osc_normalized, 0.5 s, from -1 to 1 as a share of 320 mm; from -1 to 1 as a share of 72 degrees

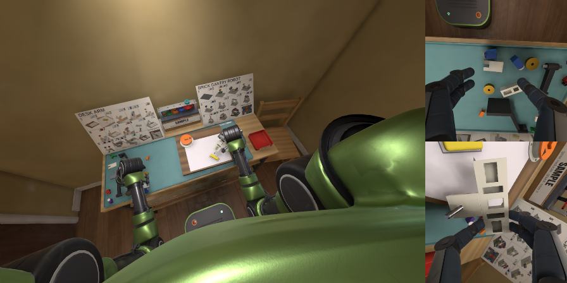R 499 -244 128, 63 9 -77, 61 55 57, 37, tips 0 -27 144, 12 27 147, -12 27 146. L 415 307 85, 2 -1 -100, 5 100 0, 74, tips 0 46 146, 12 -45 147, -12 -45 147. Base. Camera 95 -22 891, 47 -16 -87, -33 -94 0

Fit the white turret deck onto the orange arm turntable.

[0.077, 0.205, 0.021, 0.294, -0.054, -0.508, 0.65, 0.000, 0.000, 0.000, 0.000, 0.000, 0.000, 0.000, 0.000, 0.000, -0.001, -0.003, -0.045, -0.001, 0.002, -0.004, 0.00, 0.000, -0.013, -0.001, 0.000, 0.014, 0.000, 0.000, 0.014, 0.000, 0.000, 0.000, 0.000]
